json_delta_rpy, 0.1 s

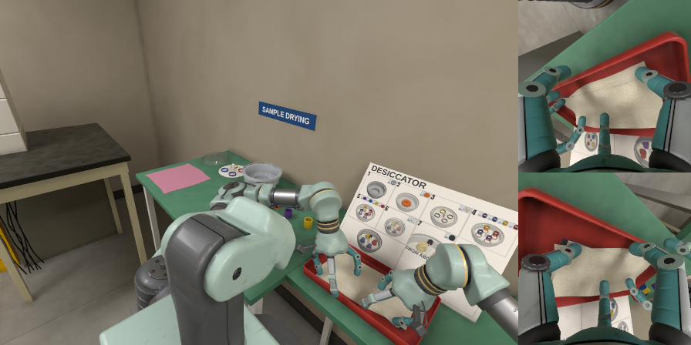R 490 -22 40, 0 42 -91, -1 91 42, 79, tips 0 -46 146, 42 24 147, -42 24 147. L 470 102 39, 1 -34 -94, -1 94 -34, 105, tips 0 57 147, 53 -31 147, -54 -31 147. Base. Camera -45 -139 616, 59 68 -44, 76 -65 3

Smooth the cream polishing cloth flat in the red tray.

{"right": {"grip": 0.58, "thumb": {"thumb_x": 0.0, "thumb_y": -1.4, "thumb_z": 0.7}}, "left": {"position": {"x": 0.6, "y": 0.4, "z": 0.0}, "grip": 0.79, "thumb": {"thumb_x": 0.0, "thumb_y": 1.9, "thumb_z": 0.1}}}
